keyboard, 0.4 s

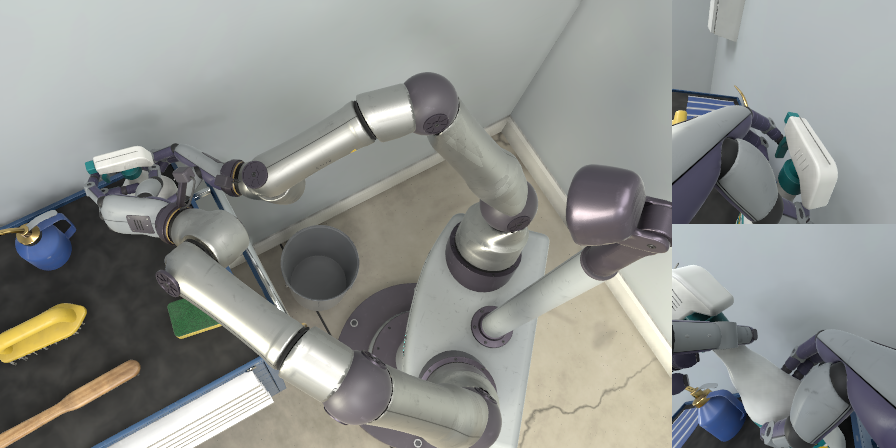R -288 1095 430, -82 40 -41, -45 0 89, 50, tips 16 13 137, 25 79 138, 6 79 138, -14 78 134. L -307 997 416, -28 54 79, 95 3 32, 41, tips 16 -8 137, 26 -94 138, 5 -36 98, -11 -31 88. Camera 1200, 4 95 32, 100 -5 0

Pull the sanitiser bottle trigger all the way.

R> x1 thumb -1 -30 5 index 1 16 3 middle 0 10 2 ring 0 5 1 L> d9 r16 s24 z8 thumb 0 4 0 index 0 -5 -1
